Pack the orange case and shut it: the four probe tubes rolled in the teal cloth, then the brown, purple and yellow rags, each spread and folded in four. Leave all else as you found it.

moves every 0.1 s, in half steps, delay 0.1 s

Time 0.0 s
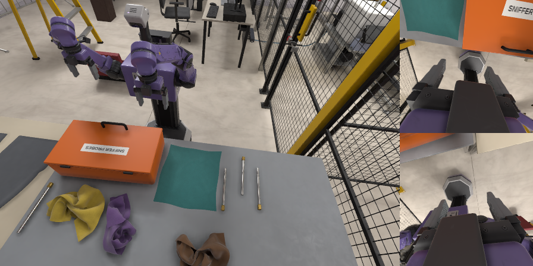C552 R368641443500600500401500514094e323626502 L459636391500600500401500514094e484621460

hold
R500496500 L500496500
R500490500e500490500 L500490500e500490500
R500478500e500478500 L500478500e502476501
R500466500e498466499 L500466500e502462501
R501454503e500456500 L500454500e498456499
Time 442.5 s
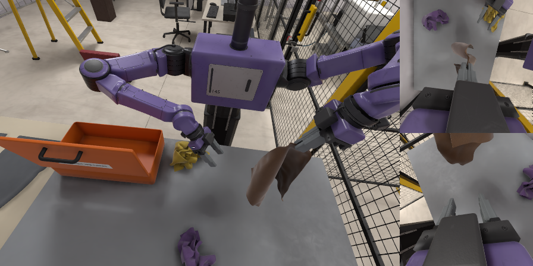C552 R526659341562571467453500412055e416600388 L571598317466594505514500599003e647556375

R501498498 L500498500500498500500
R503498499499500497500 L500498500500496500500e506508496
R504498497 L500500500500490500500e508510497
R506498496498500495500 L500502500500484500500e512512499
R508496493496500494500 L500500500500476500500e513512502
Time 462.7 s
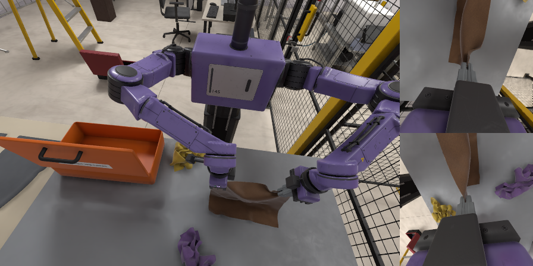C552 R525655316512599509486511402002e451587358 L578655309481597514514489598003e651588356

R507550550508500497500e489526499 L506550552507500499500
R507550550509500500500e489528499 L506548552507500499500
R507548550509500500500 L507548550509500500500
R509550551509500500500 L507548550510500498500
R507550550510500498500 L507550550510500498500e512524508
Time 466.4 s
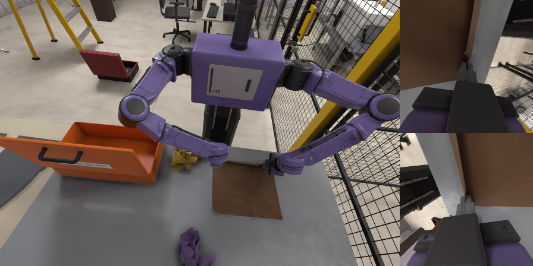C552 R532700366513590541488542410003e451612357 L591699359492590544513457590004e660604364

hold
hold
hold
L500500500
hold
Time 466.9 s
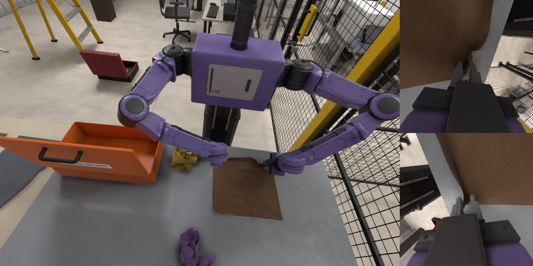C552 R532699366513590541487542410019e451611357 L592700359492590543513458590019e660604364

hold
hold
R498494499 L500492500
R499484497499500502504 L502482496500500500504
R497468492 L503466490498500499500
R496452485495498502503e493472501 L502452481495500497506
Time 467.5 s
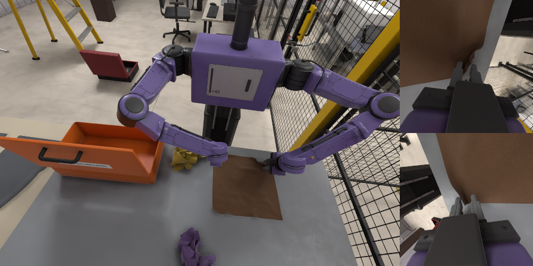C552 R532697366513591540487542410023e451609357 L592697358492590543512458590023e661603365

R490440466484498506500 L504442464484502497500
R487436449473498509503 L505436444473502496500
R485440435466498510500 L505440431465502494500
R485446430463498511503e504438502 L505446427461502492506e509486518
R485450426463498511500e505446504 L504452424460504492500e505490509
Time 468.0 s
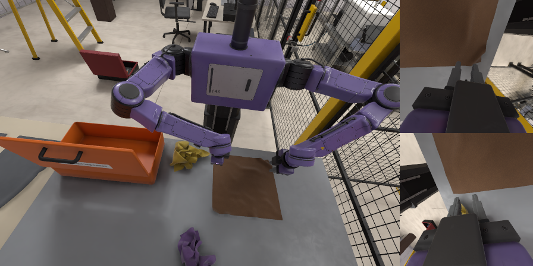C552 R529683354506597522487522403032e450596357 L593683346496597524512477597032e664598369

R483454421463500511503e509452504 L503454417461504492500
R481464411471500510500e503466504 L503464408468502493500
R477474405479500507500e504482502 L505474398476502495504
R476486399e500498500 L507486394
R477494400495498502503e504508497 L507494394494500499500
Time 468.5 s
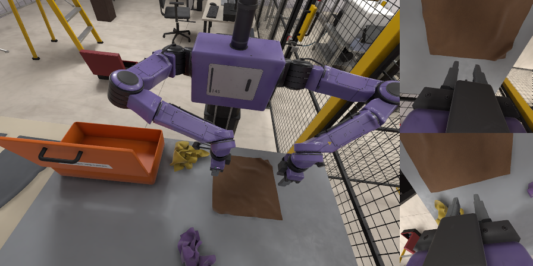C552 R524676334500600501486501401035e450590358 L594676325501600501514499599036e661595366

R480498413e504514495 L504498409
R483500430e504514495 L503500426
R488500452 L502500450
R492500470 L502500468
hold
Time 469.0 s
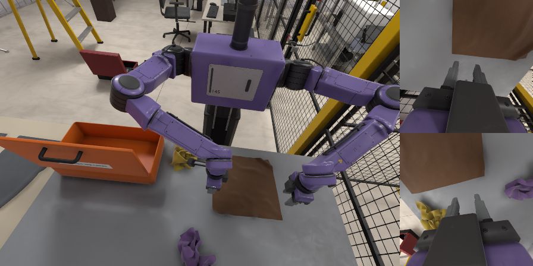C552 R521676319499600501487501401038e452592357 L595676309501600501514499599036e656594359

R498500495
hold
L500498500
hold
L500500500
R503504499 L500504500
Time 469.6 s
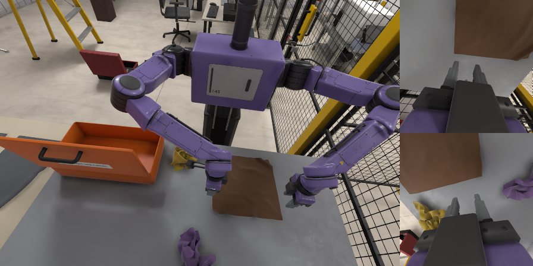C552 R521676319499600501487500401038e452592357 L595675308500600500514500599036e656594359

R504510495 L499512497
R509522491 L498522495500498500500
R511532486498498499500 L497532492
R515546478498496499500 L495544491500496500500
R519556474e528542487 L495556488500496500500
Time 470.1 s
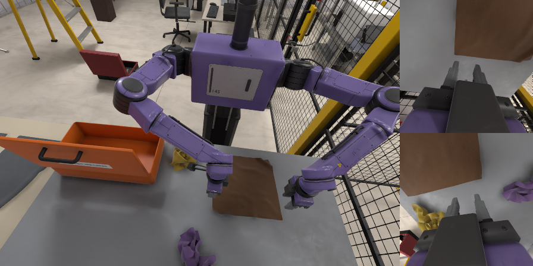C552 R522679317499600500487500401038e454594356 L595679307500600500513500599036e654594358

R523562471500496500500e533550487 L495562487499494502500
R525562472500496500500 L495562488
R521554475498496499500 L496554489499496502500
R516544481498496499500 L495544491e488520488
R511530487 L496530494498496499500e493520492
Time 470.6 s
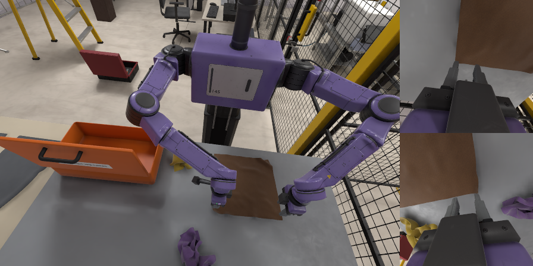C552 R527692311500600501490501400038e462604353 L593692305500600501510499600036e650599353

R506520492498498499500 L497518496e495512496
R503508495
L500504500
hold
hold
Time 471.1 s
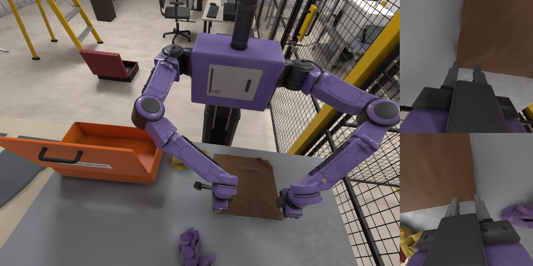C552 R528697309500600500492500400038e465608352 L593697304500600500508500600036e649601352

hold
R502500501 L500500500
R506502501 L500502500
R511506501 L500506500
R517508502 L499512502
R522512500 L499518502
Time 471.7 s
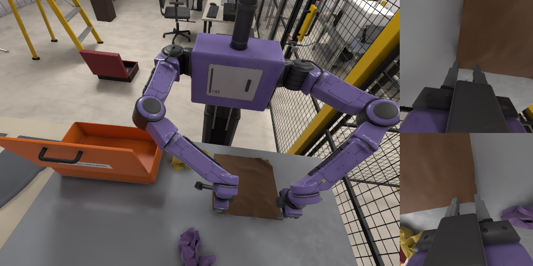C552 R530698309500600500492500400038e466608352 L593698304500600500508500600036e649602351

R524516501 L499520502
R518520500 L499518502
R509520500 L499516502
R502516501 L500510500
R500512500 L500506500
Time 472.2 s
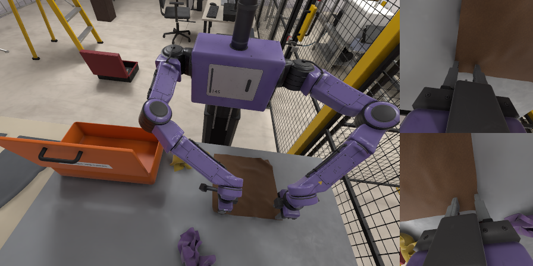C552 R533701309500600500492500400038e470610352 L593702304500600500508500600036e648603351

hold
L500502500
R500500500500500500497
R499500502502500501496
hold
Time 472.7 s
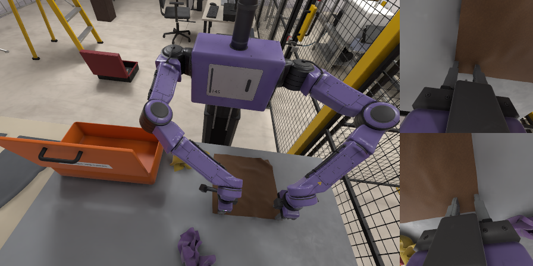C552 R533702309500600500492500400034e471611352 L593702304500600500508500600036e647603350

R500498500500500500503
hold
hold
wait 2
R498504499 L500502500
R498506499 L500504500
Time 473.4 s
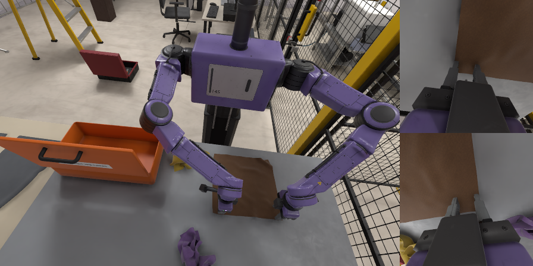C552 R533702309500600500492500400037e471611352 L593702304500600500508500600036e647603350

R499508502 L500506500
R499508502500500500490 L499506502502500501490
L499508502
R499506502502498501490 L501508503502500501490
R499506502 L501506503500500500490
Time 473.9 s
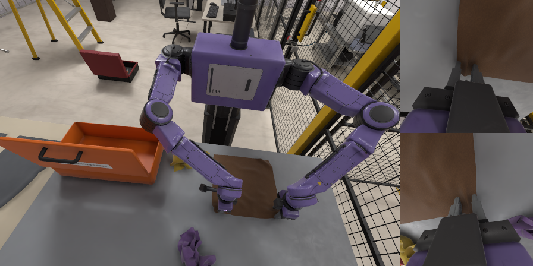C552 R533703309500600500492500400019e471611352 L593703304500600500508500600026e647603350

R499506502500500500490 L501506503500500500490
R500506504 L501506503500500500493
R500506504500500500495 L500506504502500501492
R500506504502500501495 L500506504502500501495
hold
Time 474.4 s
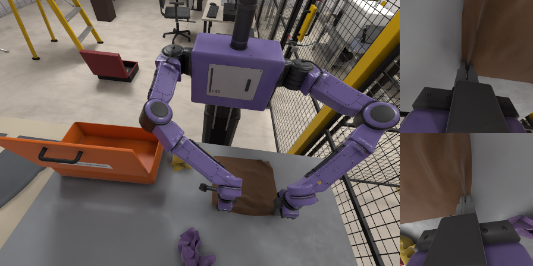C552 R533703310500600499492499400002e471611352 L593703305500600500508500600002e648603351

L501506503
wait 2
R500502504 L503502504
R499498506 L502496505
R500486509 L503486508
R500472513 L501472512
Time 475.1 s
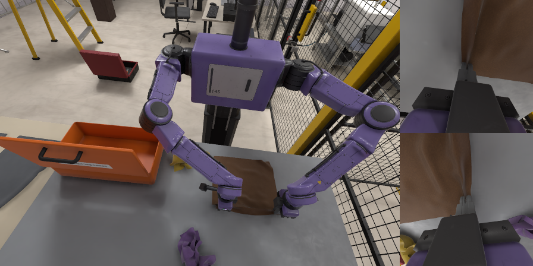C552 R533702310500600500492500400002e470610352 L593702306499600500508500600002e648603351

R502458523501498498500 L500458522
R502452532 L502452532
R503452539e477466502 L502452541
R503454544 L503454544501500498500
R503460548 L503460548
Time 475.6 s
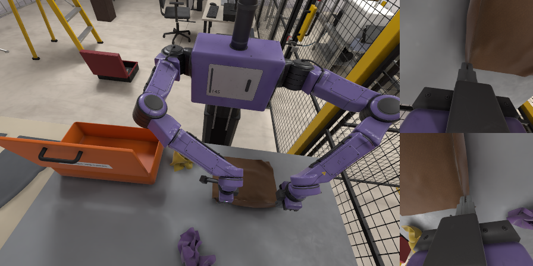C552 R534694316501600500493500400002e466604352 L593694311499600500508500600002e653599355

R503466553 L503466553e530494535
R503472557 L505472558
R504476560e487478505 L504478560
R505484563e487482505 L505484563
R504492564e494484504 L504492564
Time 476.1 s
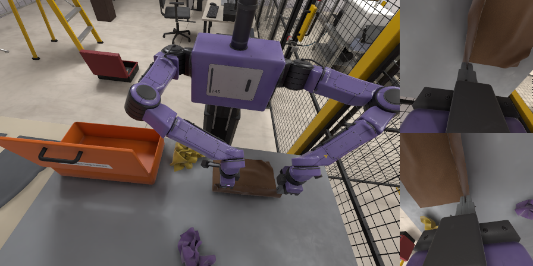C552 R535686329501600500493500400002e462596353 L595686324500600500508500600002e661597365

R503498563e496486503 L504498564
R503504563e499490502 L505506563
R505510563e500496500 L503512562
R504518560e505502498 L504518560
R504520551e508506497 L503520553
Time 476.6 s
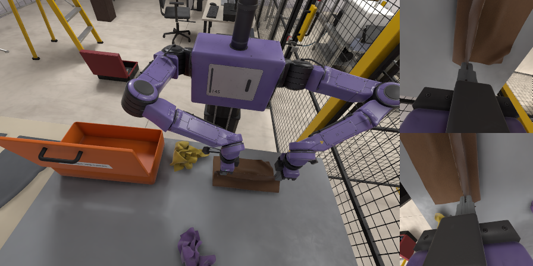C552 R536686343501600500493500400002e461594353 L596686339500600500508500600002e666600373

R502520541502500501500 L502518541
R501514530 L502514528
R502510519 L501510516
L500506509
hold
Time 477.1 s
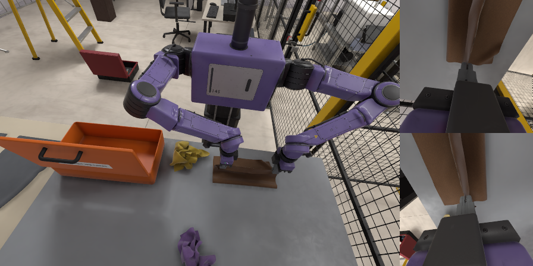C552 R536690351500600501493501400002e463594353 L596690346500600500508500600002e667602376

hold
hold
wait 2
R499500497 L499500497 B499500500
R499500493 L499500493 B497500500
R497500488 L499498488 B495500500
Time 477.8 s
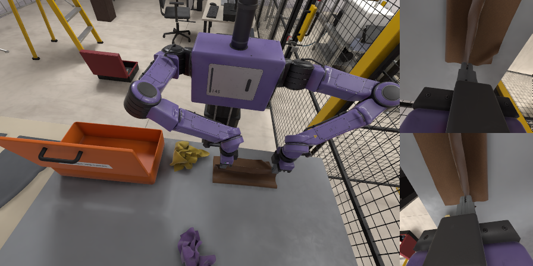C552 R537690351500600501493501400002e463594353 L596690346500600501508499600002e667602376

R496500485 L499498484 B492500500
R496500480 L497498479 B490500500
R496498476 L496500476 B489500500
R496498471 L496500471 B488500500
R496500467e493506501 L496500467 B486500499
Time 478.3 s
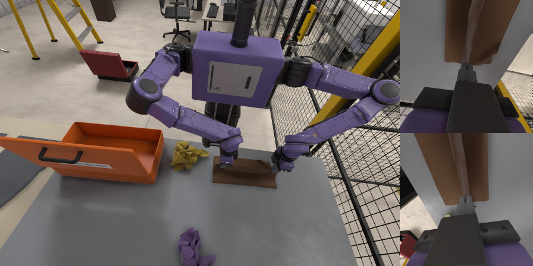C552 R537690351500600501493501400002e463595359 L596690347500600501508499600002e666600378

R495500464e496514500 L495500464 B485500499
R495500464 L495498464 B484500500
R495498464 L495498464 B484500500
R495500464 L495500464 B484500500
R495500464 L495500464 B485500500
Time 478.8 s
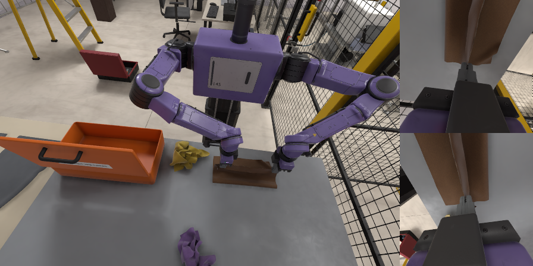C552 R536690352500600501493501400002e463597367 L596690347500600501508499600002e664599381

R495500464 L495500464 B485500500
R496500467 L494500466 B486500500
R496500471 L494500471e491504487 B488500500
R497500474 L497500474e494506490 B490500500
R496500476 L498500477e492500489 B491500500
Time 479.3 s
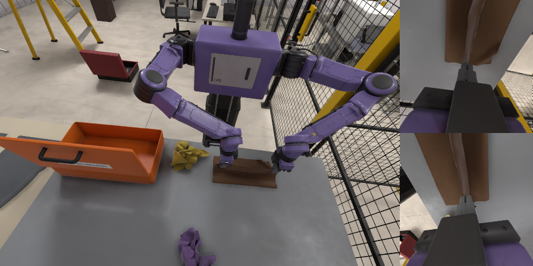C552 R537690352500600501493501400002e465597373 L596690347500600500508500600002e662598383

R498500481 L498500481e492496489 B493500500
R497500488 L497500488 B495500500
hold
hold
hold
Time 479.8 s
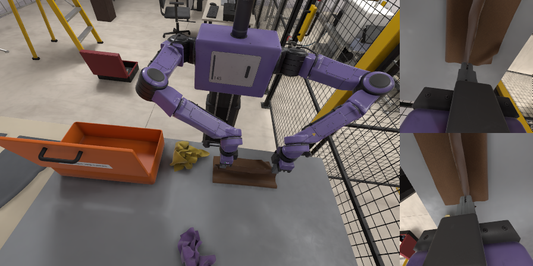C552 R536690351500600501493501400002e465598376 L596690346500600500508500600002e661598384

hold
R500500500
hold
hold
hold
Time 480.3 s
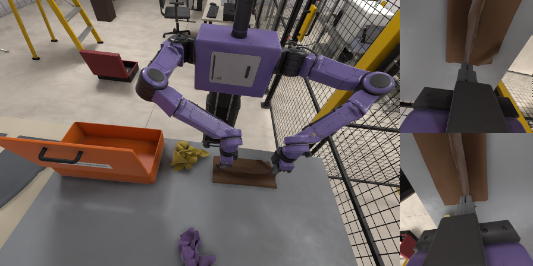C552 R536690351500600501492501400002e465598376 L596690346500600500508500600002e661598384

R500500500498500499500 L500500500497500501500
R499502502496500500500 L501502503496500503500
R500504504489500499500 L501506507492500503500
R500508509485500499500 L501508512488500505500
R501510512478500500500 L500510513480500508500
R500512513473500500500 L501512516477502511500
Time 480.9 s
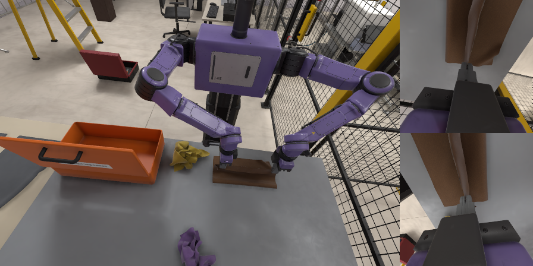C552 R536691352501600494492494400002e465596376 L596691347498600495508505600002e664599388

R502512514471500499500 L501514516475502510500
R502512514471500499500e507494499 L502514519475502510500
R502512514471500499500e510498498 L500512518474502512500
R499512515469500500500e512500497 L500512518472502511500
R501512516469500500500 L500512518472502511500
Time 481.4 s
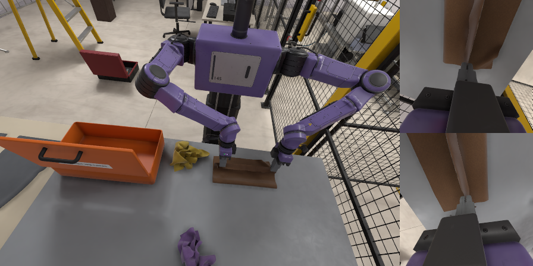C552 R537694355500597474492474404002e466595376 L597694350490597478508523597002e669603396

R501514516469498500500 L500512518473502509500
R503514517471498499500 L502512519473502509500
R500514518471498499500 L501510516473504509500
R501512516475500501500 L502508514477502507500
R502508514479500501500 L501506512481502506500
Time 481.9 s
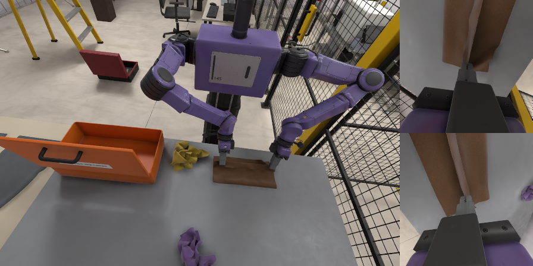C552 R537697359501587450493451413002e473597375 L597697355481588457507545589002e674608409

R500506509485500499500 L500506509487502505500
R502504505489498499500 L500504504
L499502502495502502500
L499500502497500501500
hold
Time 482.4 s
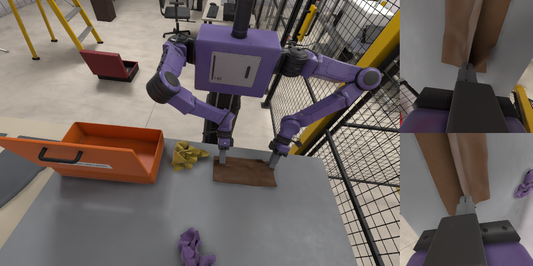C552 R537698360501582442494442418002e475598374 L597698356478584450507553585002e675608412

hold
hold
R498498499500502500512 L501498498500500500511
R498498499500502500528 L500498496500500500528
R498496499 L500496496
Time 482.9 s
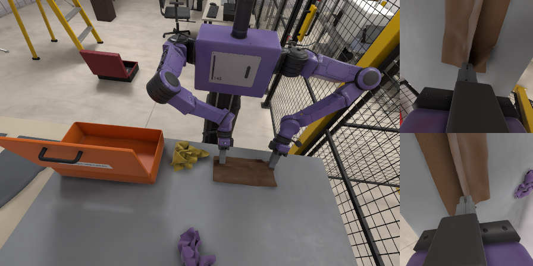C552 R537698360501582442493442418028e475598374 L597698356478584449507553585026e675608412

R497494501502500501507 L501494498500500500507
R498490504 L503490504
R498486508 L503486508
R501478512e495494502 L504480511
R500474513e495486502 L505480509
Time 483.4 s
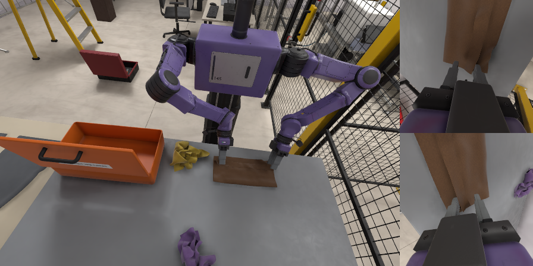C552 R537696361500582443493443418037e475597375 L597696357478584450506553585037e676608416

R499482511e493490501
R499492506
L500500500
hold
R500500500
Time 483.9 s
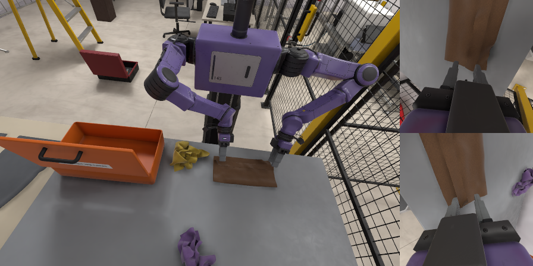C552 R537693363500582443493443418037e474595375 L598694357478584450506553585037e676608418

L500500500501500498497
R501498498503500499500 L498498499503500499497
R500498496505500498493 L497498496505500498496
R503496490512500499500 L493496492512498495500
R502496487520500501492 L490494488517498493491
